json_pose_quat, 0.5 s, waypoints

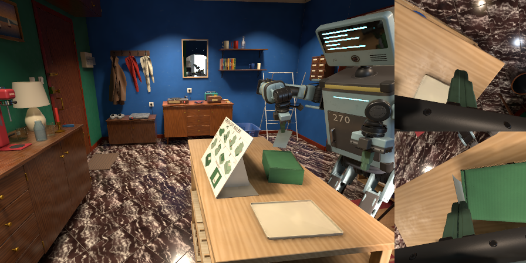R 392 -163 1034, -30 -18 -94, 39 87 -29, 0. L 402 269 1007, -1 -1 -100, -1 100 -1, 0. Base. Camera 1234 716 1351, -35 -90 -28, -93 37 -1
{"right": {"position": [0.392, -0.163, 1.034], "rotation": [0.127, -0.218, -0.960, 0.123], "gripper": 0.000}, "left": {"position": [0.402, 0.269, 1.007], "rotation": [0.005, 0.004, -1.000, 0.003], "gripper": 0.000}, "base": [0.000, 0.000, 0.000]}

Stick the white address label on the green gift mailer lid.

{"right": {"position": [0.398, -0.132, 1.030], "rotation": [0.029, 0.051, -0.967, 0.249]}, "left": {"position": [0.440, 0.181, 1.002], "rotation": [0.099, 0.208, -0.972, 0.054]}}
